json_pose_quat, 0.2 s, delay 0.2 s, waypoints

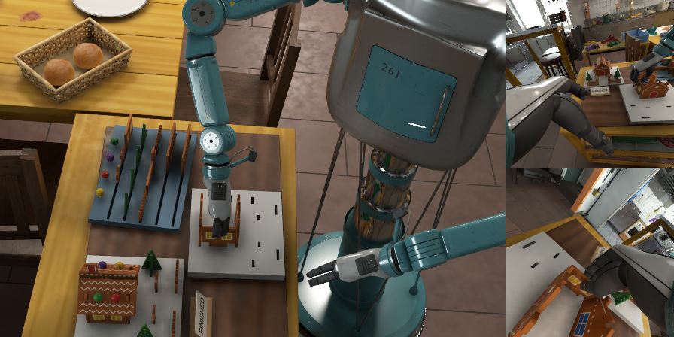R 442 -266 100, 1 0 -100, 86 52 1, 2, tips 15 39 124, 21 56 125, 4 56 125. L 499 45 242, -30 -40 -87, -79 61 -1, 96, tips 15 12 123, 21 -106 124, 4 -106 125. Base. Camera 1497 279 1624, -61 -28 -74, -49 87 8
{"right": {"position": [0.442, -0.266, 0.100], "rotation": [0.004, 0.491, 0.871, 0.002], "gripper": 0.002, "thumb": [0.015, 0.039, 0.124], "index": [0.021, 0.056, 0.125], "middle": [0.004, 0.056, 0.125]}, "left": {"position": [0.499, 0.045, 0.242], "rotation": [0.231, 0.423, -0.868, 0.116], "gripper": 0.096, "thumb": [0.015, 0.012, 0.123], "index": [0.021, -0.106, 0.124], "middle": [0.004, -0.106, 0.125]}, "base": [0.000, 0.000, 0.000]}

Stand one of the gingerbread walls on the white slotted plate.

{"right": {"position": [0.442, -0.266, 0.093], "rotation": [0.001, 0.491, 0.871, 0.004], "gripper": 0.000, "thumb": [0.016, 0.049, 0.121], "index": [0.021, 0.051, 0.124], "middle": [0.004, 0.052, 0.123]}, "left": {"position": [0.499, 0.045, 0.241]}}
